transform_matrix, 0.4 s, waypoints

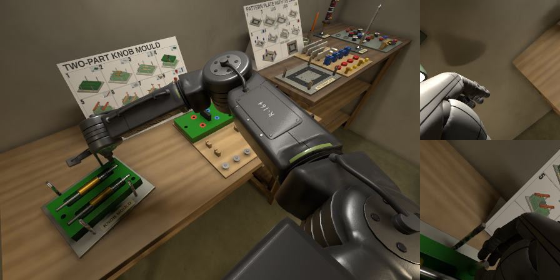R 608 -46 73, 6 -2 -100, 100 0 6, 10, tips 12 26 104, 20 48 105, 5 50 105, -9 36 47, -18 35 43. L 477 343 345, 0 0 -100, -100 0 0, 81, tips 13 10 103, 18 -89 104, 3 -90 105, -11 -90 102, -24 -88 86. Base. Head -38 46. Camera 117 -49 539, 55 -43 -72, -62 -78 0
right matrix: 0.002 0.998 0.059 0.608 1.000 -0.001 -0.016 -0.046 -0.016 0.059 -0.998 0.073; gripper: 0.010; thumb: 0.012 0.026 0.104; index: 0.020 0.048 0.105; middle: 0.005 0.050 0.105; ring: -0.009 0.036 0.047; little: -0.018 0.035 0.043
left matrix: 0.001 -1.000 -0.002 0.477 -1.000 -0.001 -0.001 0.343 0.001 0.002 -1.000 0.345; gripper: 0.081; thumb: 0.013 0.010 0.103; index: 0.018 -0.089 0.104; middle: 0.003 -0.090 0.105; ring: -0.011 -0.090 0.102; little: -0.024 -0.088 0.086
base: 0.000 0.000 0.000
head: -0.669 0.797

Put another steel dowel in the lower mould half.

right matrix: 0.001 0.999 0.054 0.589 1.000 0.000 -0.017 -0.111 -0.017 0.054 -0.998 0.129; gripper: 0.036; thumb: 0.012 0.015 0.104; index: 0.020 0.063 0.105; middle: 0.005 0.063 0.105; ring: -0.009 0.034 0.053; little: -0.018 0.033 0.047
left matrix: 0.001 -1.000 -0.002 0.476 -1.000 -0.001 -0.001 0.344 0.001 0.002 -1.000 0.345
